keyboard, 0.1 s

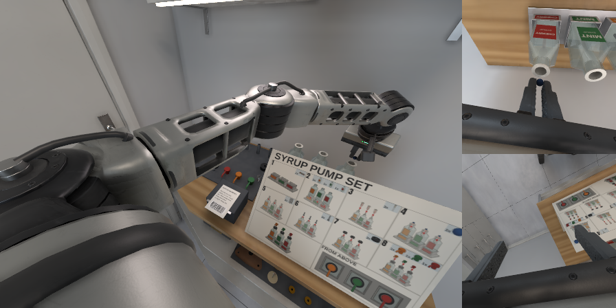R 434 116 -48, 0 100 0, -71 0 70, 110. L 417 329 392, 32 90 30, -69 1 72, 10. Base. Head 44 40. Camera 548, 0 64 77, 100 0 0

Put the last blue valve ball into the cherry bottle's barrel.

L> f3 x3
